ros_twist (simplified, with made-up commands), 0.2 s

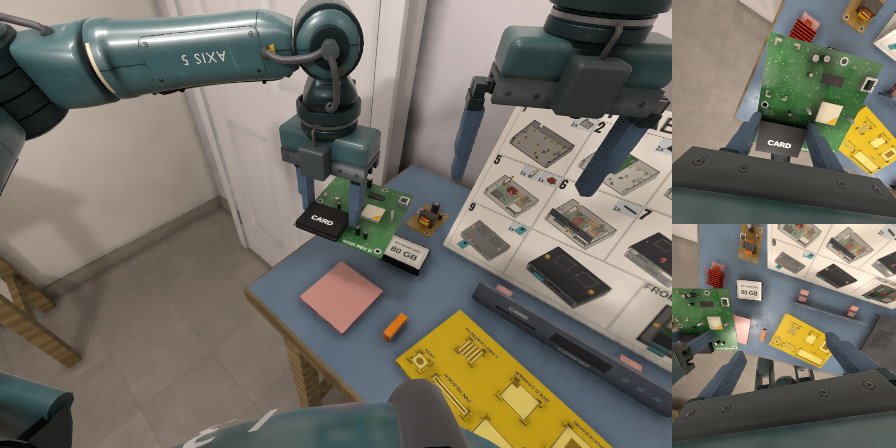R 405 -101 259, 0 0 -100, 0 -100 0, 110. L 428 102 153, 0 -1 -100, -23 -97 1, 61. Base. Camera 111 20 436, 70 17 -69, 23 -97 0

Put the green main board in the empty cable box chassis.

right_twist: {linear: {x: 0.000, y: 0.000, z: 0.000}, angular: {x: 0.00, y: 0.00, z: 0.00}}
right_gripper: {position: 0.110}
left_twist: {linear: {x: 0.000, y: 0.000, z: 0.000}, angular: {x: 0.00, y: 0.00, z: 0.00}}
left_gripper: {position: 0.051}
cmd_vel: {linear: {x: -0.002, y: -0.001}, angular: {z: -0.01}}
